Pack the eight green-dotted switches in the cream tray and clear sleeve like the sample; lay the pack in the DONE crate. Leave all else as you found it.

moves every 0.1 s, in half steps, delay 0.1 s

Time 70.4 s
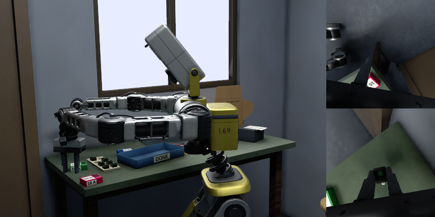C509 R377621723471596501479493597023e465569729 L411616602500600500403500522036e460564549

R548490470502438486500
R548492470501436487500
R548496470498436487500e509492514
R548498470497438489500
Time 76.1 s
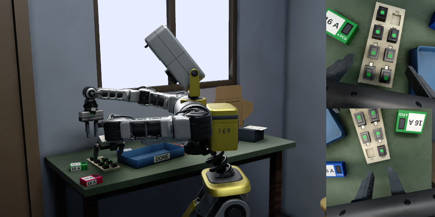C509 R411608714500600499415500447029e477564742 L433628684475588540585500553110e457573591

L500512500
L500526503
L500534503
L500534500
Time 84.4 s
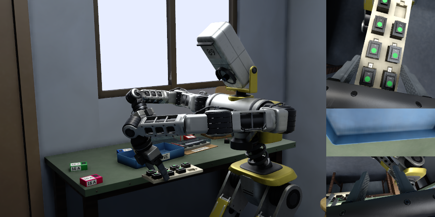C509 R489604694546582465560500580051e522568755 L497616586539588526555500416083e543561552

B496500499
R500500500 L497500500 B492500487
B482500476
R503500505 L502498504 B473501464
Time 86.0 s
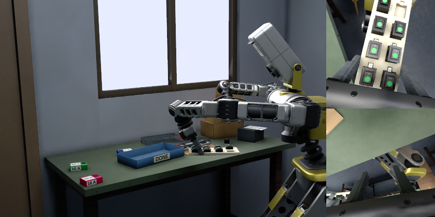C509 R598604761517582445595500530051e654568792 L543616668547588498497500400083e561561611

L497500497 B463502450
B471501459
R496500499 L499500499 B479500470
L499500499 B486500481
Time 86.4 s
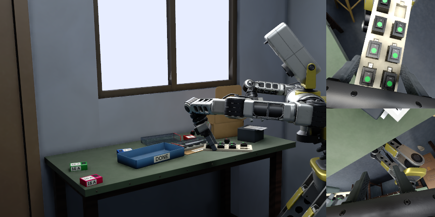C509 R628603765509582443599500516051e691568788 L559616681546588492483500402083e570561623

L499500499 B495500491
B506500491
B518500481
B531499465
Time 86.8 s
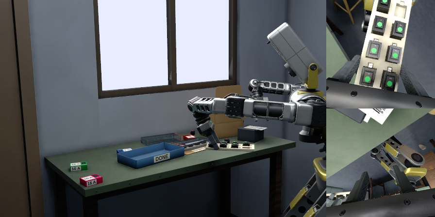C509 R632603766507582443599500513051e698568786 L561616685546588490479500402083e571561626

B542498451
R499502501 B551497441
R501502501 B557496433
B562496428
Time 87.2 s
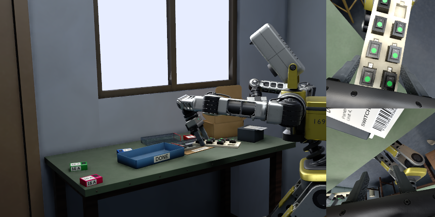C509 R630604778497582443600500495051e699568785 L545616710543588482462500408083e544561652

B563496426
L501500501 B561496428
B557496433
B550497441
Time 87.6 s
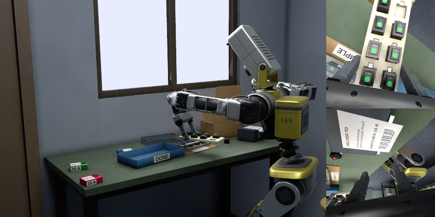C509 R630604790486582444597500476051e699568783 L534616740539588474445500417083e524561678

L500498500 B541498452
B530499465
L500498497 B518499479
R499498499
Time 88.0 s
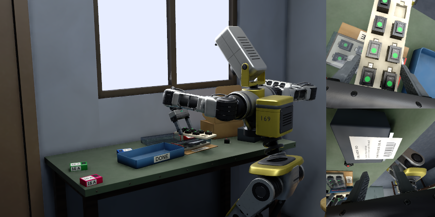C509 R631604798479582447593500463051e699568783 L529616761535588469434500425083e511561705

hold
L500498497
hold
hold
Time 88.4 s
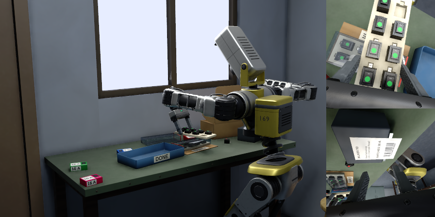C509 R631603798478582447593500463051e699568783 L530616762535588469434500425083e509561707

hold
R519498517505502507500
R539498540509506514500
R559498563512510519500
R568502580513510522500e514508475
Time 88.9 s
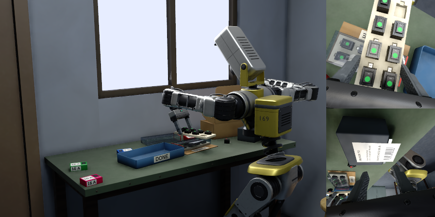C509 R635603802473582450592506461051e701568780 L529616762535588469434500425083e509561707

R559514596507510519500e497508503
R541528604501508514500e475502540
R516542605496504504500
R493554601493502496500
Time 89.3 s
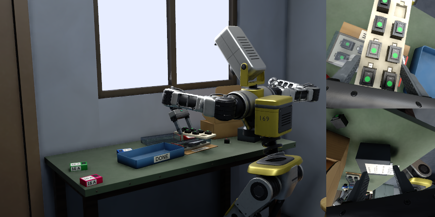C509 R648606822458580456587521455051e700569781 L529616762535588469434500425083e509561707

R464562586497498489500
R439566569500494482500
R431560551500490479500
R437552540498490482500
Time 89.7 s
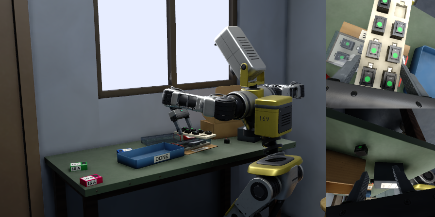C509 R642618840464581453588513455051e685568798 L529616762535588469434500425083e509561707

R452538530495492485500
R469524520492494488500
R485510511
hold
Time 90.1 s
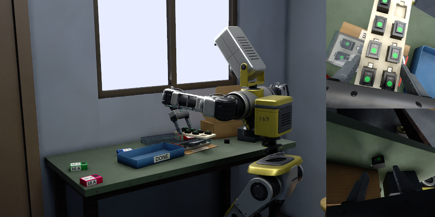C509 R631627848477582447592500461051e666570809 L529616762535588469434500425083e509561707

R500500500
hold
R499502499
R498512496499502499500
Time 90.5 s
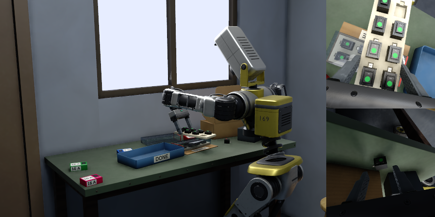C509 R631627848477582448592500461051e666570809 L529616762535588469434500425083e509561707

R498526490
R498534490
R498536493
R498530496
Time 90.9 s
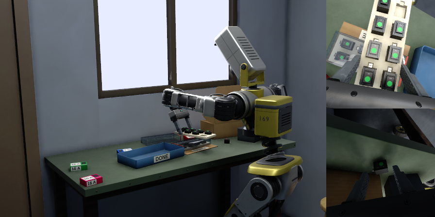C509 R630632846477582447592500460051e666571809 L529616762535588469434500425083e509561707

R500522497
hold
R500504500
R500500500500500500474
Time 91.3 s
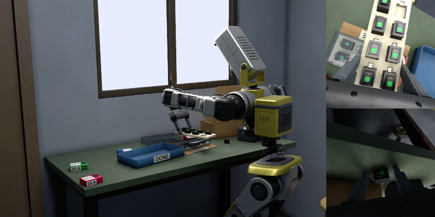C509 R630637846477582447592500460051e666572809 L529616762535588469434500425083e509561707

hold
hold
hold
hold
R500500500500500500493
R500500500500500500504
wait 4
R506480500502496507500
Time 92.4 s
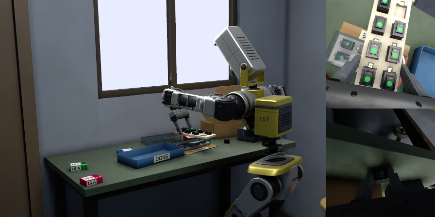C509 R630637846477582447592500460030e666572809 L529616762535588469434500425083e509561707

R513462498502490515500
R525456490505478531500
R534458483507470546500
R540458477510466555500
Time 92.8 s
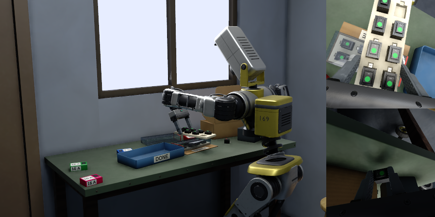C509 R634629844470579446594516472030e673570806 L529616762535588469434500425083e509561707

R538458472513466555500
R531460466518466551500
R525460460524468551500
R516458455528468549500
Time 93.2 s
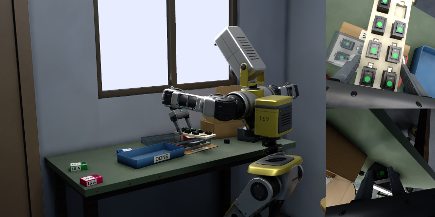C509 R641622839456571445586550495030e682568800 L529616762535588469434500425083e509561707

R507456450531468546500e559496443 Le500498500
R498456445534468546500
R491458441535468545500
R481456437538468542500
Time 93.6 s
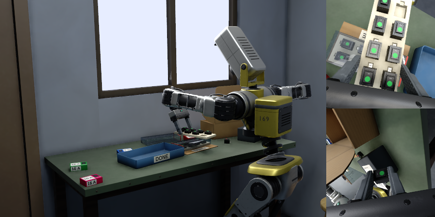C509 R643612828444566450561574528030e695567788 L529616762535588469434500425083e509561707

R469454432540468539500e539512438
R458458424539466538500e532518443
R447462418537466536500e524520452
R433470413534464534500e516522464
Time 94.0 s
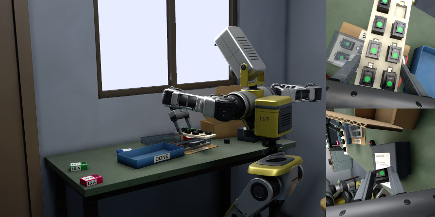C509 R636603813437562454527574562030e704569774 L529616762535588469434500425083e509561707

R420478410531464531500e506524481
R413484411526464528500
R409490416521466524500
R405492417520468520500
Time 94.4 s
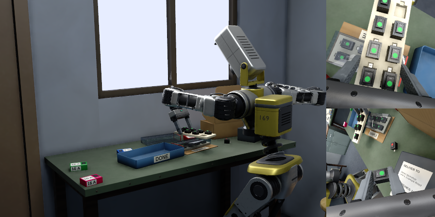C509 R620598794435559451492558581030e706573770 L529616762535588469434500425083e509560707

R402492420518468519500e472496558
R401492422517470520500e457494572
R401494422515472519500
R401496422517474517500
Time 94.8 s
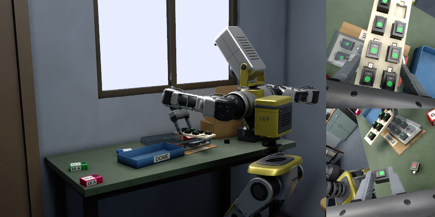C509 R597596775440557444461541583030e697571786 L529616762535588469434500425083e509561707

R399500423517474517500
R399504423515474519500
R401508422515476519500
R402514420517478517500e360468573
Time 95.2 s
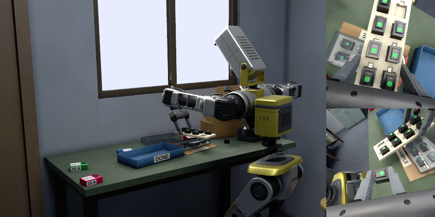C509 R578596760443556440443526578030e681566801 L529616762535588469434500425083e509561707

R404522422518480519500e346466555
R413532430517484517500
R426536439514486515500
R442534454510490509500
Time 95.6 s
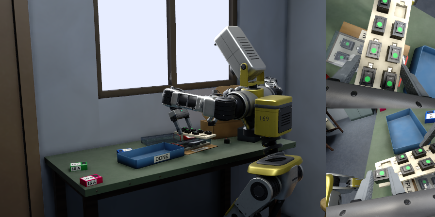C509 R557601742446557438428506569030e644559814 L529616762535588469434500425083e509561707

R459528468507494507500
R476516484
hold
hold
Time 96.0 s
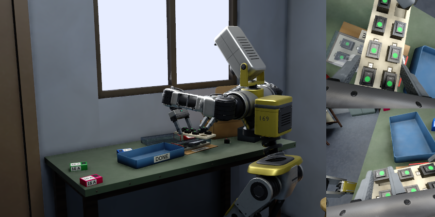C509 R549606736446557438425500566030e634558814 L529616762535588469434500425083e509561707

hold
R499508501501498499500
R497516503503498500500
R499518501
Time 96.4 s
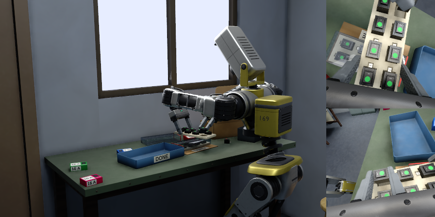C509 R549607736446558438425500566030e634558814 L529616762535588469434500425083e509561707

R500514500
R500510500
R500506500
R500506500
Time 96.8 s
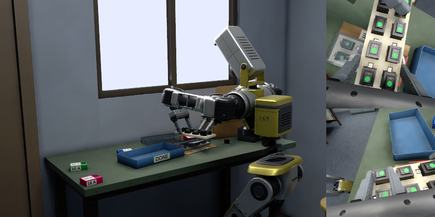C509 R549609736446558439424499566030e633560814 L529616762535588469434500425083e509561707

R500508500
R500510500
R500512500
hold
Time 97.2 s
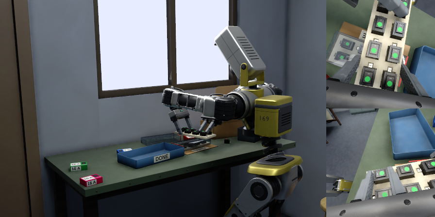C509 R549611736446558439424499565030e633560814 L529616762535588469434500425083e509561707

hold
hold
R501500501500500500510
R500500500500500500506
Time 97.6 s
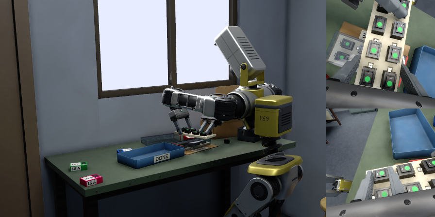C509 R549612736446558439424499566031e632561814 L529616762535588469434500425083e509561707

hold
R500500500
R500490500
R500474500e504482498
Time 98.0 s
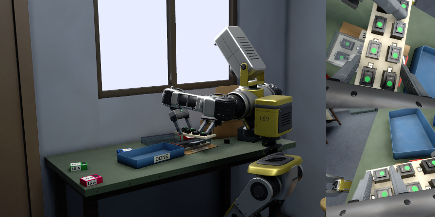C509 R549612736446558439424499566036e632561814 L529616762535588469434500425083e509561707

R500458500500500500540
R501448499500500500540
R501448499500500500540 L497488497
R500460500500500500535 L492468491500496500500
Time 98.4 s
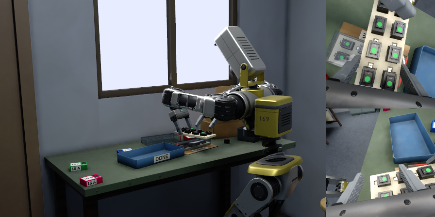C509 R549602736446558439425499566085e634557814 L529616762535588469434500425083e509561707

R500476500 L480452474500490500500
L465448455500482500500
L453454439499476499500
L447466431499474499500
